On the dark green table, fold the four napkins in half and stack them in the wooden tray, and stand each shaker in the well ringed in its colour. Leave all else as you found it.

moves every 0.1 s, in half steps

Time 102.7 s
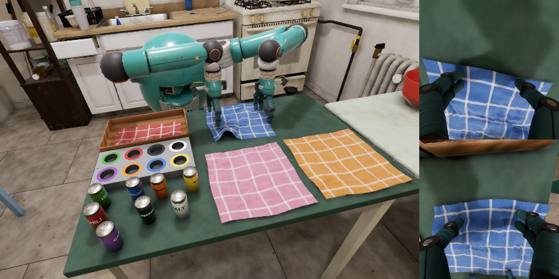C538 R493608431500600499483501599091t500446646i512554647m488553647e419552418 L540613439500600500518499402090t500555645i512448647m488447646e582557501

R492512510502506501500 L488498498500514500500
R496512507502504501500 L487500500500516500500i500499500
R499512504500504500500 L489500501500516500500
R499514502 L494502500500510500500
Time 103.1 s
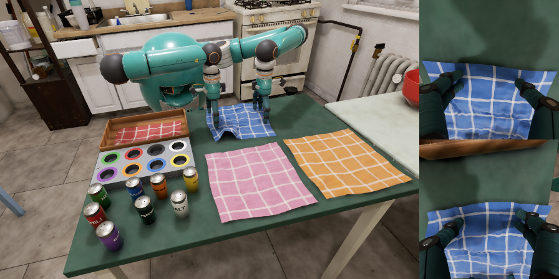C538 R492611433500600499487501599091t500446646i512554647m488553647e419554417 L537613439500600499507499400090t500554645i512447646m488447646e582558499

R499514502 L498504499
R500514500 L501508498
R500514500 L500510500
R500512500e500500500 L500508500
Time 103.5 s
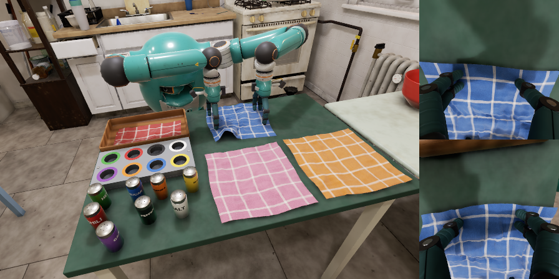C538 R492614433500600499487501599091t500446646i512554647m488553647e419555417 L537615438500600499506499400090t500554645i512447646m488447646e582558499

R500510500 L500506500
L500504500
hold
hold
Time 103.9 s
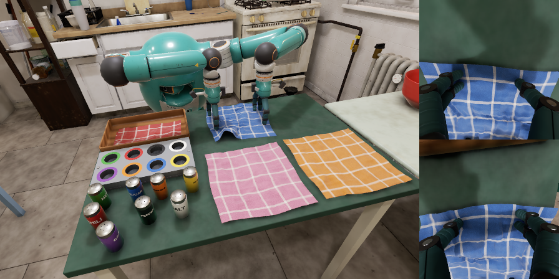C538 R492614433500600500486500599090t500446646i512553647m488553646e419555417 L537615438500600500506500400090t500554645i512447646m488447646e582558499

hold
Rt500505500i500495500m500495500 Lt500495500i500506500m500506500
hold
Ri500495500m500494500 Lt500495500m500506500
Ri500494500m500494500 Li500506500m500506500
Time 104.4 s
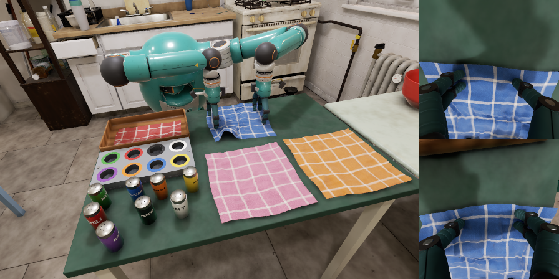C538 R492614433500600500486500599085t500449646i512551646m488551646e419555417 L537615439500600500506500400082t500549645i512450646m488451646e582558499

Rt500503500 Li500506500m500506500
Rt500498500i500494501m500494501 Lt500498500i500506500m500506500
Ri500494501m500494501 Lt500497500i500506501m500506501
Lt500497500i500506501m500506501
Lt500497500
